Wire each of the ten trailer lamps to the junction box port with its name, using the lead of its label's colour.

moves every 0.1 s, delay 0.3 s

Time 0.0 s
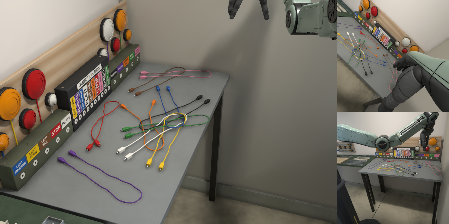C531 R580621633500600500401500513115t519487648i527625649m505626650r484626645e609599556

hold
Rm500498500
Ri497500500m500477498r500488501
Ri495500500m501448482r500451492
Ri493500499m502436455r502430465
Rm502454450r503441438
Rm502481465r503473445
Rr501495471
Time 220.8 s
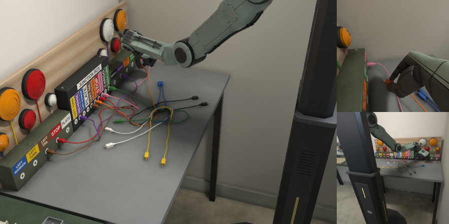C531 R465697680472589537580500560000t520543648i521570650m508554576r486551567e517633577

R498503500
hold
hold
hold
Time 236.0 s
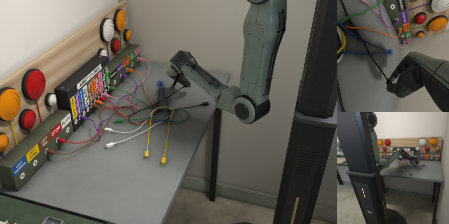C531 R516697633548576543433501574001t519541648i522568650m508554576r486552568e568662525

R488494507500481501500
R486495505500481501500
R484496503500481500500
R483496502500481500500
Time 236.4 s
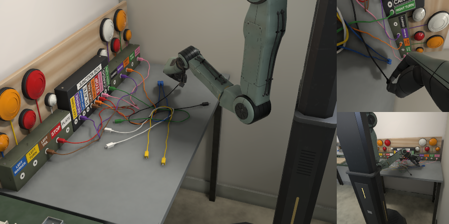C531 R510695637534577555415501552001t519541648i522568650m508554576r486552568e568662524

R482496502500481500500
R482496501499481500500
R482496501499481500500
R482496502500481500500
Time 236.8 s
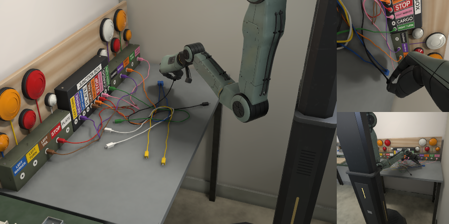C531 R503693639517576562403501526001t519541648i522568650m508554576r486552568e567662527

R481496502500481501500
R482496502499481501500
R482496502499481500500
R481496501500482500500
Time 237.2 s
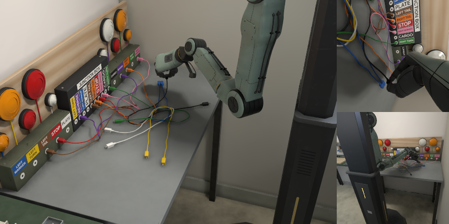C531 R494691640499576564400501497001t519541648i522568650m508554576r486552568e564662533

R480497499500482500500
R479499495499481500500
R477500492499481500500
R476501490499481500500
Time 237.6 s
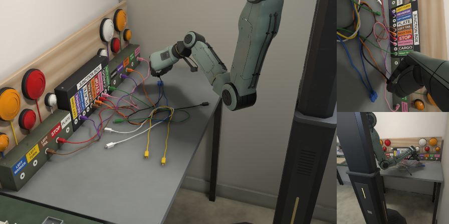C531 R485689641481577561405501469001t519541648i522568650m508554576r486552568e560661542

R475501489499481500500
R475501488500481501500
R475501488500481501500
R475502488499482500500
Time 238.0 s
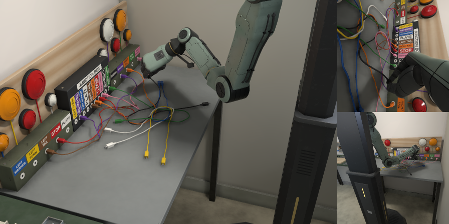C531 R473690637464577553418501443001t519541648i522568650m508554576r486552568e555658551

R474502488499482500500
R471505487500482500500
R469508486500484500500
R467512484499486500500
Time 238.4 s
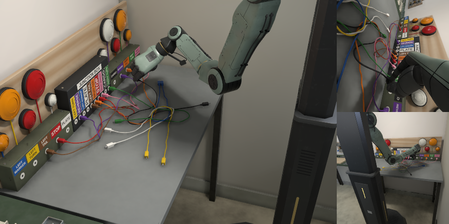C531 R461690632450577540437500422001t519541648i522568650m508554576r486552568e549655560

R466515484499488500500
R471515487500491500500t505519494
R477514490500494500500
R485511495
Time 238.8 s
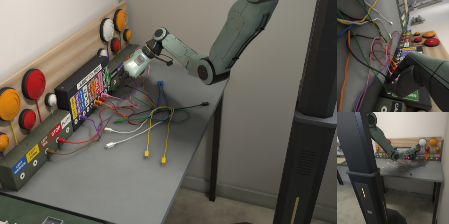C531 R447695625442577527457500410001t519541648i522568650m508554576r486552568e539649568

R492507499
R497504500
hold
hold
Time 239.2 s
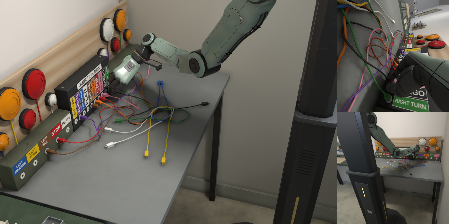C531 R437701622440577523464500407001t520541649i522568650m508554576r486552568e532644572

R499499501500497500500
R497499502501495500500
R494500503501495500500
R494500502500496500500
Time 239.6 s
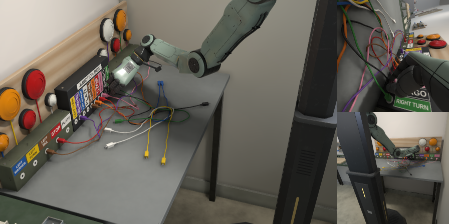C531 R437701622440577522464500407001t520541649i522568650m508554576r486552568e531643572

R495499502
R496500501
R496500501
R496501501
